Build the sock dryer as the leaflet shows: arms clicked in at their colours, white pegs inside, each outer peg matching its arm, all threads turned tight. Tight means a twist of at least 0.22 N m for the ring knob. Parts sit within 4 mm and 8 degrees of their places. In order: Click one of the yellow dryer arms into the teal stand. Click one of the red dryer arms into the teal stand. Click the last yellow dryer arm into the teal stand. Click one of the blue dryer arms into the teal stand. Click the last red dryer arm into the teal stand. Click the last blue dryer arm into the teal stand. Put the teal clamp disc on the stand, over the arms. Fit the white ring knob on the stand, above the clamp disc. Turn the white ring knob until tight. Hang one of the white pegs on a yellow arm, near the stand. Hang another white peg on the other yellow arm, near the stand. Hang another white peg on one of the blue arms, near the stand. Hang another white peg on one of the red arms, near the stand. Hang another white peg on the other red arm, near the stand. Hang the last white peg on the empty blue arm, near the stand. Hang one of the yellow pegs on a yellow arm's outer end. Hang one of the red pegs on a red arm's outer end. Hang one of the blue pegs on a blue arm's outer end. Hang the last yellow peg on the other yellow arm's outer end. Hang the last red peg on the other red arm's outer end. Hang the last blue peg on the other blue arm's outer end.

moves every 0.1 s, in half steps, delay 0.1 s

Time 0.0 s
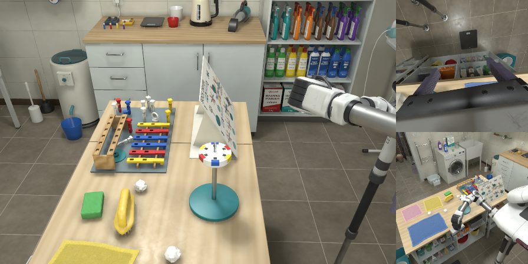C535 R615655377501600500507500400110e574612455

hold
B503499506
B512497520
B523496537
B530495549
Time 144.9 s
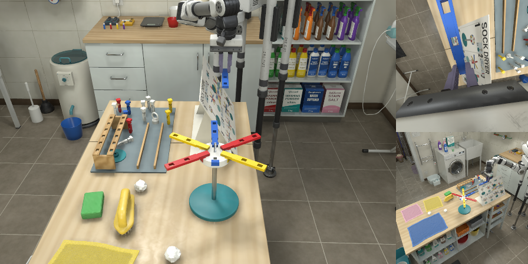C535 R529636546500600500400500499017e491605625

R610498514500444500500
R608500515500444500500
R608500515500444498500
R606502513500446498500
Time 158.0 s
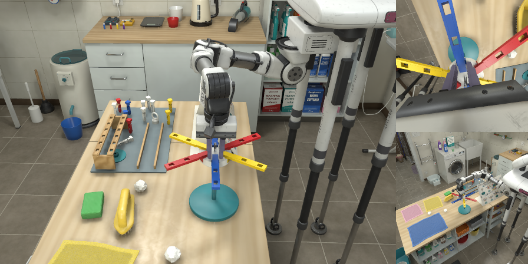C535 R513662453500600500400500503023e508617543

R500444500
R500440500
R500450500
R502464500
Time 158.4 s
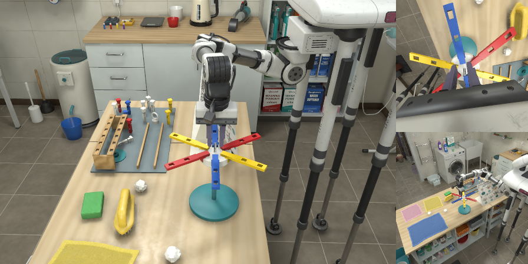C535 R513650453500600500400500503023e510612542

R502482500
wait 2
R498500500
hold
B497497501
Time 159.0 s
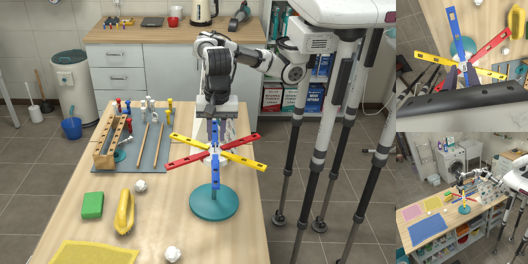C535 R513646453500600500400500503023e511610541

B491490505
R502498502 B483480511
B475473515
B471469517
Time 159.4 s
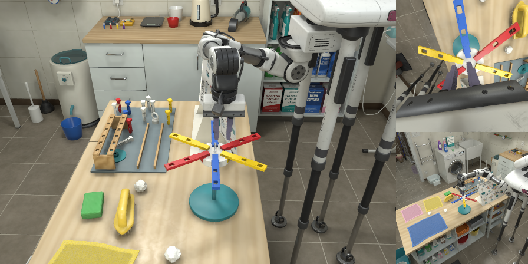C535 R520646456500600500400500501023e515610543

B473470516
B478475514
B485483509
hold
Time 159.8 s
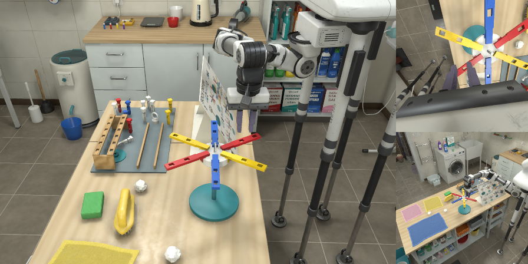C535 R536646464500600500400500496023e527610550

B500497501
B500495502
B498489505
B497484506
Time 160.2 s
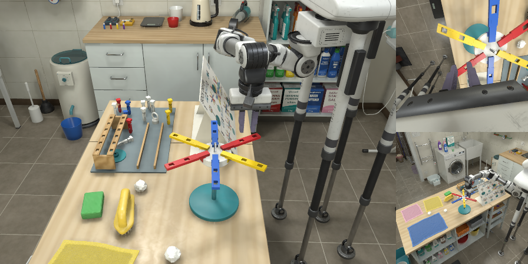C535 R537647464500600500400500496023e529610552

B496480508
B495476509
B494472511
B494469512
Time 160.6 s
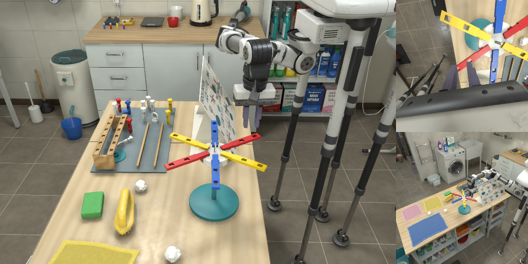C535 R541646471500600500400500493023e530610557

B493466514
B493463515
B493461516
B492459516
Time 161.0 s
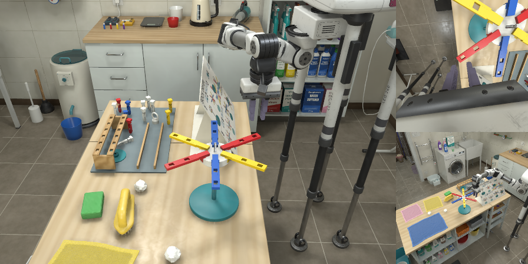C535 R547646481500600500401500489023e532610567

B492458516
B492457517
B492456518
B492456517
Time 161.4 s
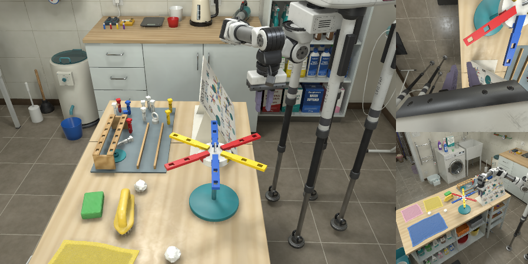C535 R554646494500600500401500484023e535610579

B492457517
B492458517
B492459516
B492461515
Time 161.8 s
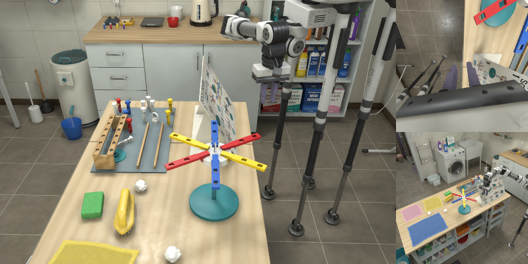C535 R560646508500600500402500479023e536610591

B493463515
B494466514
B494469512
B494472511
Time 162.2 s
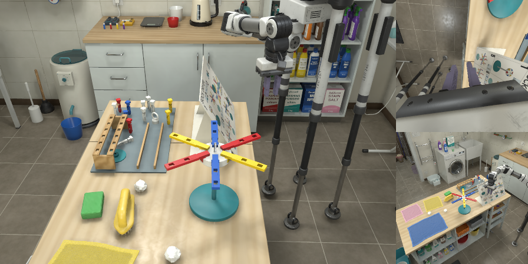C535 R565646519500600500403500474023e537610602

B495476510
B496480508
B497484506
B498488505
